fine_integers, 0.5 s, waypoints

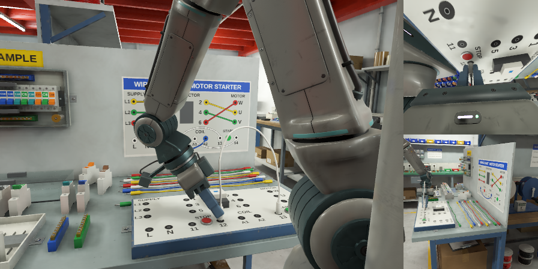R 319 29 53, -20 -54 -82, 94 -34 0, 10. Base. Camera -118 289 292, 88 -45 -14, -45 -89 2
31891,2915,5304,22152,15563,-7023,1038,0,0,0

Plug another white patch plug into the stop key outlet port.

31755,2895,4349,22214,15610,-7039,0,-4,0,-4
